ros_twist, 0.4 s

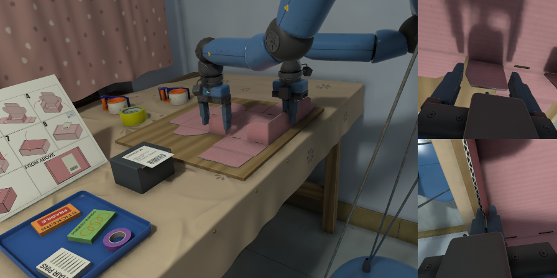R 395 -68 46, 1 1 -100, 100 7 1, 7. L 567 86 58, 0 0 -100, -100 -5 0, 76. Base. Camera -93 785 434, 65 -64 -41, -73 -67 -11

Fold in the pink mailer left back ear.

right_twist: {linear: {x: 0.000, y: 0.000, z: 0.000}, angular: {x: 0.00, y: 0.00, z: 0.00}}
right_gripper: {position: 0.000}
left_twist: {linear: {x: -0.037, y: -0.004, z: 0.013}, angular: {x: 0.00, y: 0.00, z: 0.00}}
left_gripper: {position: 0.076}
cmd_vel: {linear: {x: 0.000, y: 0.000}, angular: {z: 0.000}}
